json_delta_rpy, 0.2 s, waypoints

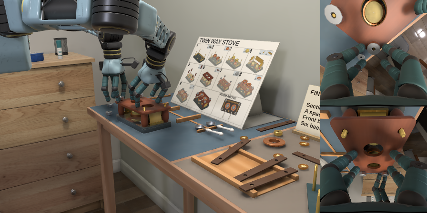R 439 -169 911, -2 47 -88, -100 -4 0, 60, tips 18 -38 131, 19 38 131, -19 37 131, -19 -38 131. L 382 -56 904, 1 0 -100, -71 -71 0, 31, tips 18 24 131, 19 -23 131, -19 -23 131, -19 23 131. Base. Camera -62 -1103 1179, 49 83 -27, 85 -52 -3

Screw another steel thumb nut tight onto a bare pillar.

{"right": {"position": {"x": -1.4, "y": 1.9, "z": -16.9}, "rotation": {"roll": 1.0, "pitch": 0.0, "yaw": 0.2}, "grip": 0.40, "thumb": {"thumb_x": 0.4, "thumb_y": 4.2, "thumb_z": -0.1}, "index": {"index_x": 0.0, "index_y": -7.9, "index_z": 1.0}, "middle": {"middle_x": 0.0, "middle_y": 0.4, "middle_z": 0.0}, "ring": {"ring_x": 0.0, "ring_y": 0.2, "ring_z": 0.3}}, "left": {"position": {"x": -3.3, "y": -11.2, "z": -1.3}, "rotation": {"roll": -0.1, "pitch": 0.2, "yaw": 36.0}, "thumb": {"thumb_x": 0.0, "thumb_y": 0.2, "thumb_z": 0.0}, "index": {"index_x": 0.0, "index_y": 0.3, "index_z": 0.0}, "middle": {"middle_x": 0.0, "middle_y": 0.4, "middle_z": -0.3}, "ring": {"ring_x": 0.0, "ring_y": -0.3, "ring_z": -0.1}}, "base": {"forward": -0.1, "left": 0.0, "turn_left": 0.0}}
